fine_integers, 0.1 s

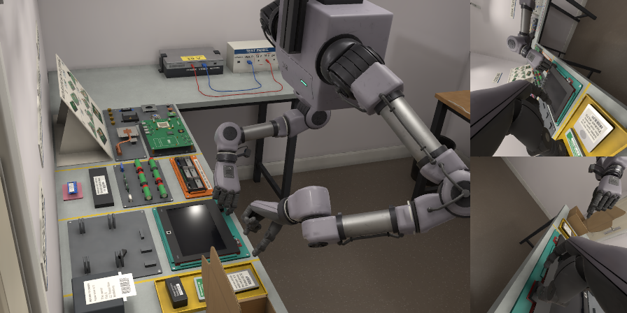R 244 -61 30, 26 -3 -96, 0 100 -2, 20, tips 15 22 125, 23 72 125, 5 43 74, -11 40 66, -27 38 59. L 269 230 135, 58 0 -82, 0 100 0, 49, tips 15 -3 125, 24 -90 126, 5 -43 75, -11 -40 67, -27 -38 60. Base. Camera 671 1177 978, -30 -81 -51, -95 32 5
24424,-6097,2961,19,28757,-366,2026,1491,2230,12471,2270,7168,12522,500,4344,7413,-1132,4025,6610,-2707,3773,5948,26859,23013,13533,-14,25269,-16,4886,1474,-286,12462,2442,-8995,12569,500,-4348,7456,-1128,-3989,6656,-2704,-3762,5974,0,0,0

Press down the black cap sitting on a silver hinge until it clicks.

24853,-6190,4168,-59,28800,-25,2197,1810,2075,12565,2268,7175,12520,500,4345,7424,-1136,4020,6567,-2712,3771,5957,26840,23028,13588,-10,25269,-13,4897,1508,-238,12460,2458,-9012,12569,500,-4349,7466,-1129,-3988,6666,-2706,-3762,5983,4,-3,-1
